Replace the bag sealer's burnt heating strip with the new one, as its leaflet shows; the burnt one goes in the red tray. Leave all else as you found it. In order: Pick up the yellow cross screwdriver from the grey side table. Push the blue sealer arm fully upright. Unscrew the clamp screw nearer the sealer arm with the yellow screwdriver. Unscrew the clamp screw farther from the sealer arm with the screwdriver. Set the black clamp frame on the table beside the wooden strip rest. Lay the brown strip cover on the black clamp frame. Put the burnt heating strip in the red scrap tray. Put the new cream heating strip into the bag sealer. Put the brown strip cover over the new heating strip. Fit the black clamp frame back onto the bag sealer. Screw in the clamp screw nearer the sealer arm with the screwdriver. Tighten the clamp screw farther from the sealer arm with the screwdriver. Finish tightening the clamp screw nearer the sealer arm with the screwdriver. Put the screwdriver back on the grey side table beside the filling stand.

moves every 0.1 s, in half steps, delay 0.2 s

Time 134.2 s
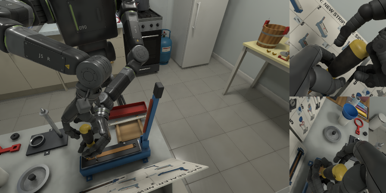C542 R451605318516598492402515487041t515518624i524574625m506574625r490540566l479539560e399529350 L447620309444517419418500557008t515465625i524442625m507442625r490460566l478461560e489593428

R501498502501490502500t500504500i500495500m500495500
R503498495504450505500t500504500i500495500m500495500
R503498489509406508500t500504500i500495500m500495500
R502498485511380507500t500499500i500500499m500495500e453478492
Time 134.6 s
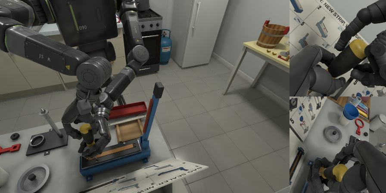C542 R451605317516599494403514481031t515523624i524568625m506568625r490540566l479539560e398528350 L447620309444517419418500557008t515465625i524442625m507442625r490460566l478461560e489594428

R502498485511374507500i500501500m500495500e443476493
R503498491508376506500t500506499i500497499m500499499e435484493
R503500495506376505500t501513497i499494499m500498498r500500498l500500498e429494493
R504498501503376503500t501518496i499492498m500496497r500500497
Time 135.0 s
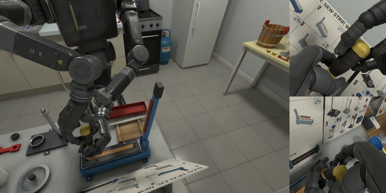C542 R451605315508599511446514417030t515521625i524567625m506564626r490540566l479539560e387524348 L447620309444517419418500557008t515465625i524442625m507442625r490460566l478461560e489593428

R505498503503376501500m500494498l501500497e428500498
R504498505503382501500t501514497i499492498r500500497
R503498503502390499500r500500497l501501497
R504498505502398499500e460518500
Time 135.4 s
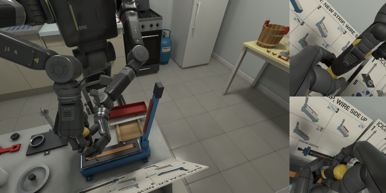C542 R451605314493599515527516405026t515525624i524566625m506565625r490540563l479539557e374524347 L447620309444517419417500557008t515465625i524442625m507442625r490460566l478461560e489593428

R501498504501404502500r500500497l500500498
R501498504501410502500l500500498
R502498506503412501500r500501497l500500498
R502498506503410501500
